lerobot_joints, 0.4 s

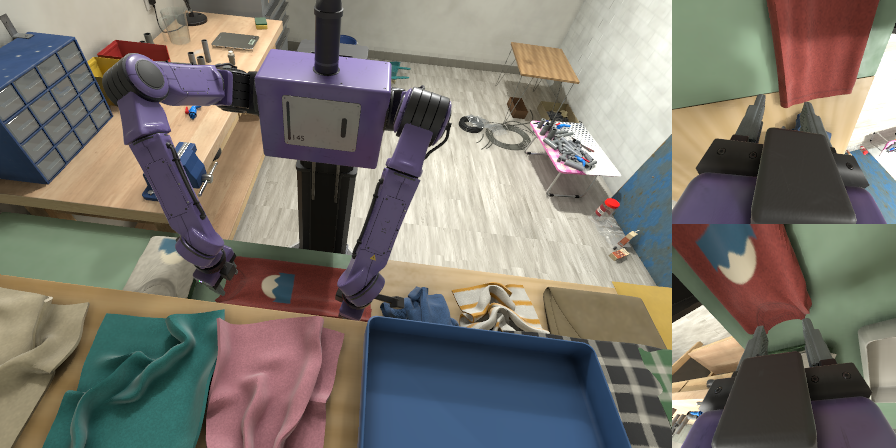R joints 124 22 27 98 -27 -62 -22, 474 -192 892, -18 1 -98, 95 -27 -18, 51. L joints 125 -5 12 85 10 -59 -74, 509 144 888, -19 1 -98, -94 27 19, 51. Torso joints 774. Base. Camera 913 98 1686, -65 -3 -76, -11 99 6
{"right_j1.pos": 124.1, "right_j2.pos": 22.1, "right_j3.pos": 27.2, "right_j4.pos": 98.0, "right_j5.pos": -26.9, "right_j6.pos": -62.0, "right_j7.pos": -22.2, "right_grip.pos": 55, "left_j1.pos": 124.7, "left_j2.pos": -5.1, "left_j3.pos": 11.7, "left_j4.pos": 85.3, "left_j5.pos": 9.6, "left_j6.pos": -59.5, "left_j7.pos": -73.6, "left_grip.pos": 55, "t1.pos": 774.0, "forward.pos": 0.0, "left.pos": 0.0, "turn_left.pos": 0.0}

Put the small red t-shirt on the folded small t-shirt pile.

{"right_j1.pos": 134.1, "right_j2.pos": 16.3, "right_j3.pos": 21.7, "right_j4.pos": 113.1, "right_j5.pos": -30.1, "right_j6.pos": -45.1, "right_j7.pos": -2.9, "right_grip.pos": 58, "left_j1.pos": 126.5, "left_j2.pos": -6.0, "left_j3.pos": 17.3, "left_j4.pos": 88.2, "left_j5.pos": 3.0, "left_j6.pos": -54.7, "left_j7.pos": -84.8, "left_grip.pos": 58, "t1.pos": 773.9, "forward.pos": 0.0, "left.pos": 0.0, "turn_left.pos": 0.0}
